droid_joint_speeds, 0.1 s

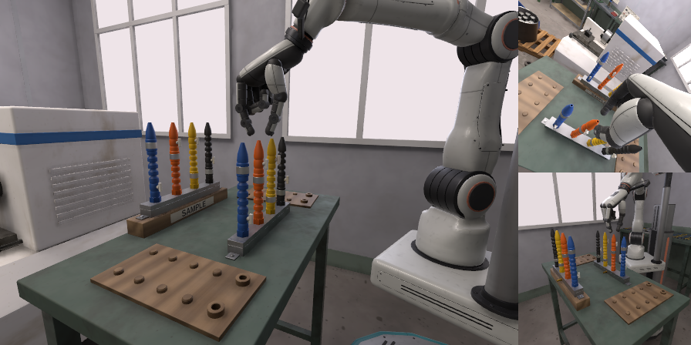R joints -57 -10 97 -43 74 19, 384 399 1093, -1 0 -100, 92 39 -1, 14, tips 21 42 176, 22 91 178, 9 63 91, -14 60 80, -32 59 73. Torso joints 352. Base. Camera -69 804 1108, 73 -65 -20, -66 -75 1

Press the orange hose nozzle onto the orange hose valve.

[-0.06, 0.04, -0.50, -0.17, 0.57, -0.32, 0.86, 0.000, 0.000, 0.000, 0.000, 0.000, 0.000, 0.000, -0.028, 0.020, 0.001, -0.010, 0.023, 0.008, -0.019, 0.027, -0.001, 0.000, 0.000, 0.00]
